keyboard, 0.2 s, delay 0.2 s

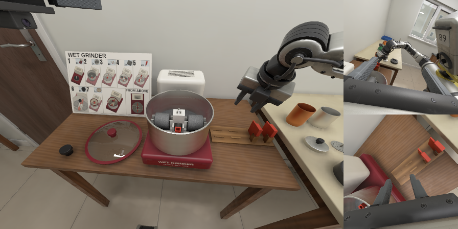R 246 257 333, 3 93 37, 83 18 -53, 44. L -141 -5 231, 99 7 -11, -10 -11 -99, 110. Base. Head 4 42. Camera 446, 0 67 74, 100 0 0

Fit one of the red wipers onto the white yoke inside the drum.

R> d30 f24 w2 i3 q7 l4
